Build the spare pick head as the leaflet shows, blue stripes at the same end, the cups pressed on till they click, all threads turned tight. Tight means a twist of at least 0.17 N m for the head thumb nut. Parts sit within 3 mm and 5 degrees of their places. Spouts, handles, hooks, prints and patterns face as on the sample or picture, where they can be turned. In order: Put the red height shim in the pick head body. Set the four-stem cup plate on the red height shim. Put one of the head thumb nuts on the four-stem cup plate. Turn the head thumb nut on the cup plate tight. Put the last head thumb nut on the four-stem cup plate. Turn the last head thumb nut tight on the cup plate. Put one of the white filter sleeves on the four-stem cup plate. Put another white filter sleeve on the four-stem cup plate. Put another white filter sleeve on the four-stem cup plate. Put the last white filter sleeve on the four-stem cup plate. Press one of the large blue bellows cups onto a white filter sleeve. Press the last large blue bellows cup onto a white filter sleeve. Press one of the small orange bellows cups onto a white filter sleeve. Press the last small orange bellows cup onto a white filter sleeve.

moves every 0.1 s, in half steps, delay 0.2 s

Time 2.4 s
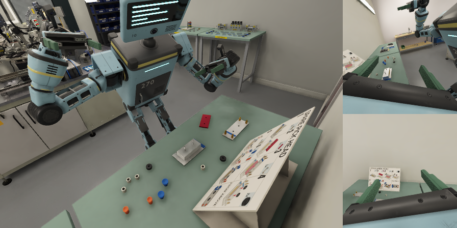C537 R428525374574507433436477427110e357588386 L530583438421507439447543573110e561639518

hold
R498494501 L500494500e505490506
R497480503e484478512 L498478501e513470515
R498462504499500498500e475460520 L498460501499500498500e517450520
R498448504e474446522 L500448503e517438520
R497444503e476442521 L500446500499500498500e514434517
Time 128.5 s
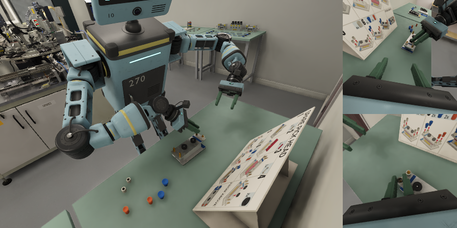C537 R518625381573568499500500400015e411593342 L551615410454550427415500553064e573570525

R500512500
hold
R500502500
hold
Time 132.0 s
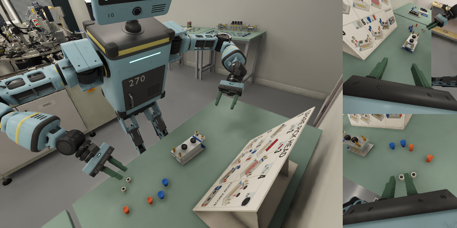C537 R441633335571567481475499403025e336558362 L551615410454550427415500553064e573570525

hold
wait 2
R510512496501500502503
R520524496
R522530494
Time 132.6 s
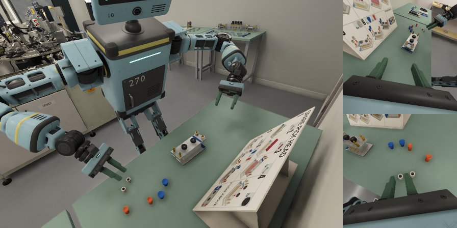C537 R441633334571568481475499403025e337559361 L551615410454550427415500553064e573570525

R517530496
R511520498
R506510498
hold
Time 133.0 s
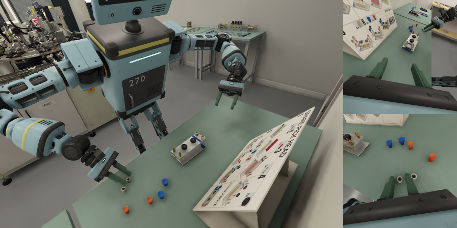C537 R446640333571568481475499403028e341564357 L551615409454550427415500553064e573570525

hold
R500500500
hold
R500500500500500500484
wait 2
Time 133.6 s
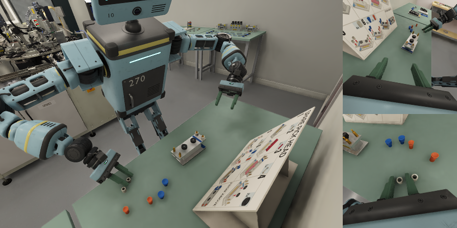C537 R446641333571568481475499403028e341565357 L551615410454550427415500553064e573570525

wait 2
R500500500500500500497
R500500500500500500497
R500500500500500500497
hold
R500498500
R501486502
R508472503
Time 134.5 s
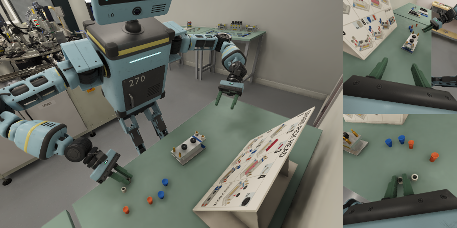C537 R446640333571568481475499403015e341565357 L551615410454550427415500553064e573570525

R525460513
R544454523
R564456531
R580462539e549532462
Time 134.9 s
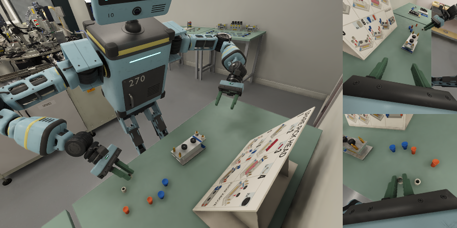C537 R451632336571568481475499403015e342565356 L551615410454550427415500553064e573570525

R586470544e564536455
R589472544e577540454
R589474544e587544456
R586476544e592542462
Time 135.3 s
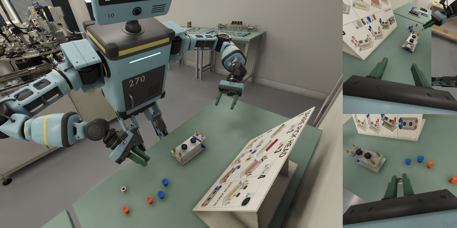C537 R470625345571568481475499403015e355572347 L551615409454550427415500553064e573570525

R571480536e581532472
R554482525e564520482
R533492516e540514489
R518494508499500498500e522506494
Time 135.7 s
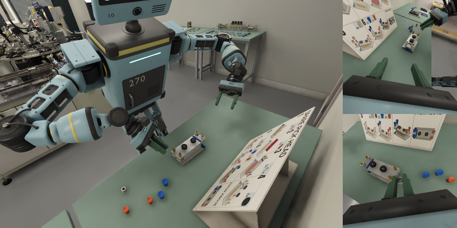C537 R487620353571568481475499403015e373580341 L551615410454550427415500553064e573570525

hold
R501500502
hold
hold
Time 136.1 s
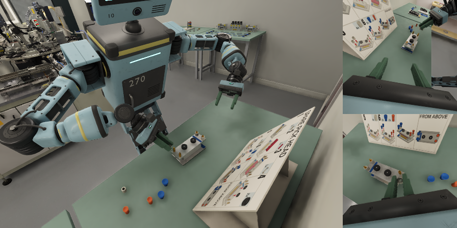C537 R488620354571568480474499403015e376580340 L551615410454550427415500553064e573570525

hold
R509500498
R520500496
R536502493
R542504490
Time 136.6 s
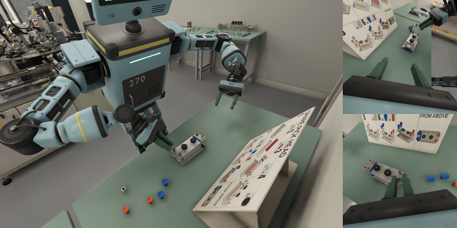C537 R489620354571568481474499403015e378581340 L551615410454550427415500553064e573570525

R533506492
R520508496
R509510498
R502510499
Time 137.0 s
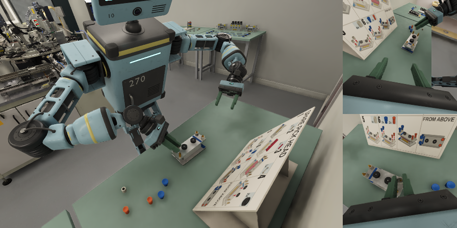C537 R497621352571568481474499403015e385583339 L551615409454550427415500553064e573570525

R500510500
R500512500
R500514500
R500518500
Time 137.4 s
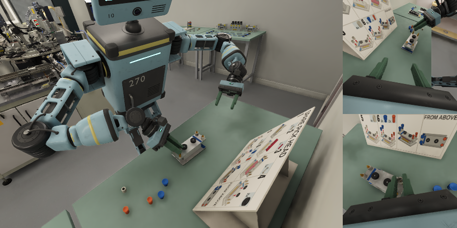C537 R497623352571568481474499403015e385585339 L551615409454550427415500553064e573570525

R500520500
R498520501
R500516500
R500512500
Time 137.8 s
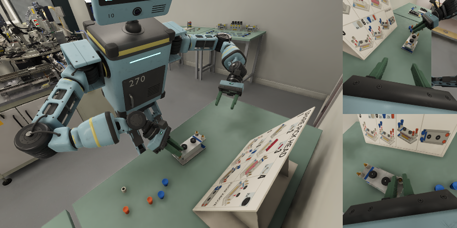C537 R497627352571568481474499403015e384587340 L551615410454550427415500553064e573570525

R500506500
hold
hold
R500502500500500500511
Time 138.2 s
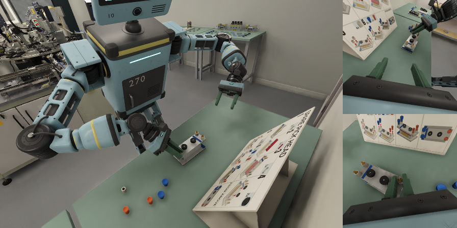C537 R498629352571568481474499403015e384587340 L551615410454550427415500553064e573570525

hold
hold
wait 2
R500500500
hold
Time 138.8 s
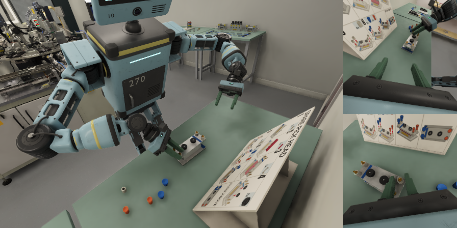C537 R497629352571568481474499403026e384588340 L551615410454550427415500553064e573570525

hold
R496486498e499484496
R490472495
R468470485500502500500
R441478475501506502500
R419492465501508502500
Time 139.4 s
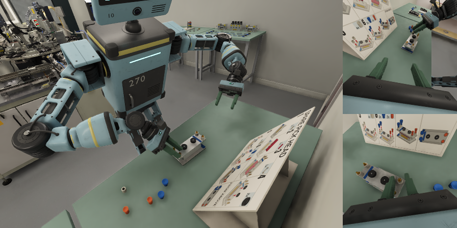C537 R494625350571568480474499403026e381584340 L551615410454550427415500553064e573570525

R406508460500508500500
R402516455500508500500
R404520457500508500500
R404522457500508500500
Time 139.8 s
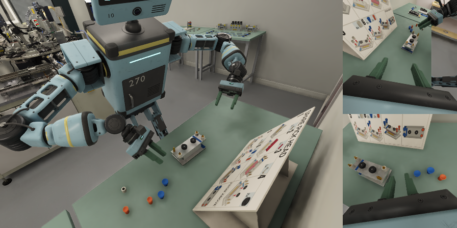C537 R475625342569568476468499405026e361576345 L551615409454550427415500553064e573570525

R404522457501508502500
R404520457501508502500
R408520458500508500500
R422518465500508500500
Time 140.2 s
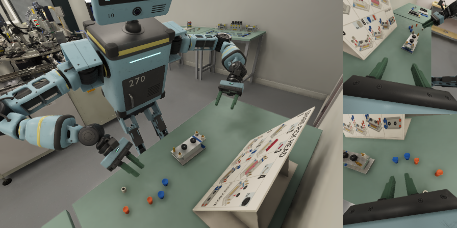C537 R451630331567568471461499408026e344566355 L551615410454550427415500553064e573570525

R442514473500506500500
R464508483
R481504490498502501500
hold
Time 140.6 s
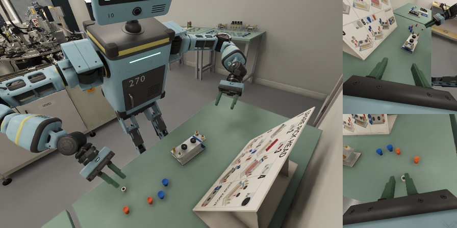C537 R440633326567568469458499409026e337559361 L551615410454550427415500553064e573570525

hold
R500500500
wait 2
R510512496
R519524491
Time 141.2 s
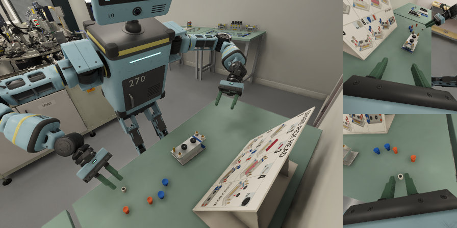C537 R439633326566568468458498409026e337559361 L551615410454550427415500553064e573570525

R521530490503500500500
R516530494
R510522496500500500500
R506510498
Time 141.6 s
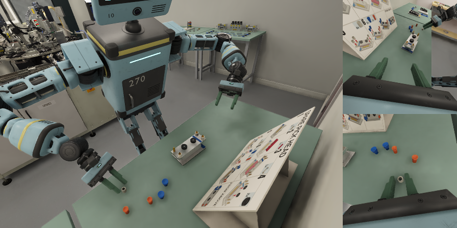C537 R443639324566568469458500409026e341564358 L551615409454550427415500553064e573570525

R502502499
hold
hold
hold
R500500500500500500486
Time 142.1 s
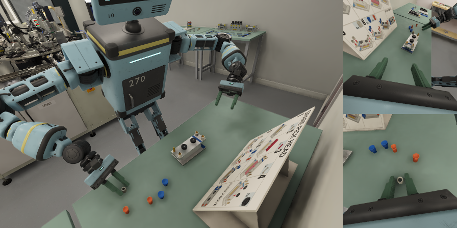C537 R443640324566568469458499409026e341565357 L551615409454550427415500553064e573570525

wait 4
R500500500500500500496
hold
hold
R501488502
R507474505
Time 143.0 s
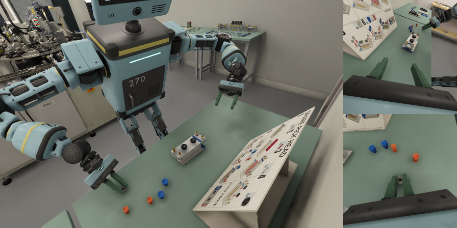C537 R443640324566568469458499409015e341565357 L551615410454550427415500553064e573570525

R517462517500498500500
R532458531500494500500
R547458544500490500500
R560464557500488500500
